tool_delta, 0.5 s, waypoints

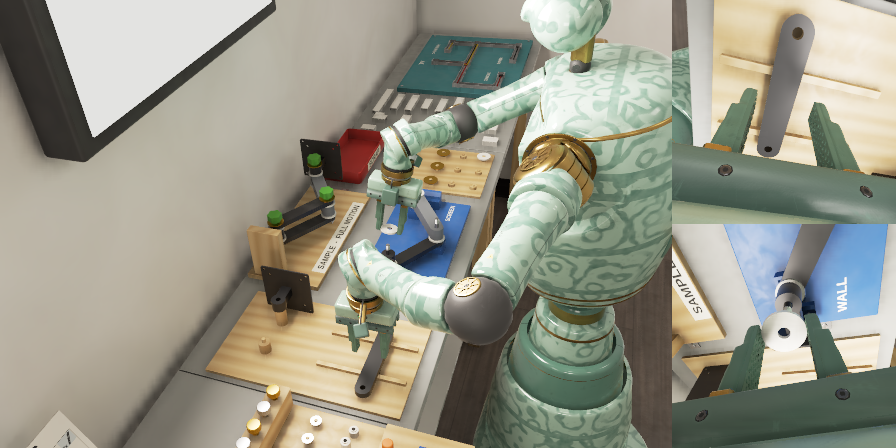R 48 874 1171, -15 99 -7, 93 11 -35, 38. L -13 943 874, 1 100 0, -94 0 35, 48. Base. Camera 1018, -5 59 81, 100 8 0

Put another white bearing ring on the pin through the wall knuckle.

R480498509501499500490 L500500499 B500500500
